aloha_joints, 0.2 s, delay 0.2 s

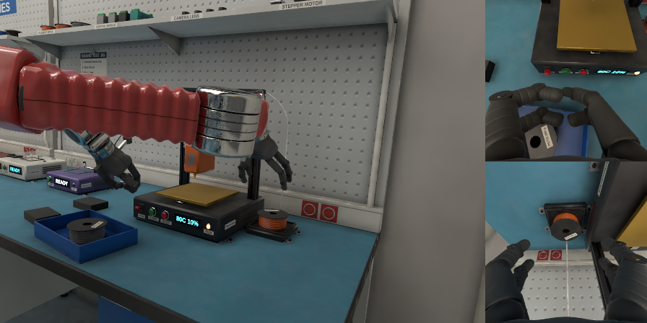R joints 75 72 -67 83 -110 69 119, 605 -581 1036, 48 -15 -87, 30 95 0, 111, tips 18 -64 147, 18 64 147, -18 64 147, -18 -64 146. L joints 101 -12 -109 88 -123 68 7, 505 -213 989, 61 -18 -77, -28 -96 1, 0, tips 1 0 147, 18 -11 108, -18 -11 108, -18 11 108. Torso joints 473. Camera -307 -698 1226, 97 20 -15, 21 -98 6
[1.759, -0.215, -1.908, 1.537, -2.151, 1.196, 0.126, 0.00, 0.001, 0.000, 0.147, 0.018, -0.011, 0.108, -0.018, -0.011, 0.108, -0.018, 0.011, 0.108, 1.306, 1.253, -1.165, 1.444, -1.924, 1.206, 2.073, 0.88, 0.018, -0.064, 0.147, 0.018, 0.064, 0.147, -0.018, 0.064, 0.147, -0.018, -0.064, 0.146, 0.473]

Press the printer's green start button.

[1.762, -0.215, -1.905, 1.541, -2.149, 1.199, 0.128, 0.00, 0.001, 0.000, 0.147, 0.018, -0.011, 0.109, -0.018, -0.011, 0.108, -0.018, 0.011, 0.108, 1.306, 1.252, -1.165, 1.443, -1.924, 1.206, 2.072, 0.89, 0.018, -0.064, 0.147, 0.018, 0.064, 0.147, -0.018, 0.064, 0.147, -0.018, -0.064, 0.146, 0.473]
